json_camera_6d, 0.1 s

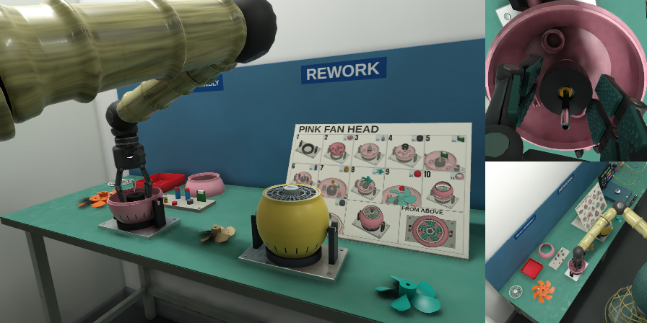R -314 98 920, 7 97 22, -90 16 -40, 60. Base. Camera 366, -7 -97 -21
{"arm": {"position": [-0.314, 0.098, 0.920], "rotation": [0.428, 0.165, -0.889, -0.901, 0.156, -0.405], "gripper": 0.060}, "base": [0.000, 0.000, 0.000]}

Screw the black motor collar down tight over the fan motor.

{"arm": {"position": [-0.313, 0.098, 0.920], "rotation": [0.429, 0.165, -0.888, -0.900, 0.156, -0.406], "gripper": 0.036}, "base": [0.000, 0.000, 0.000]}
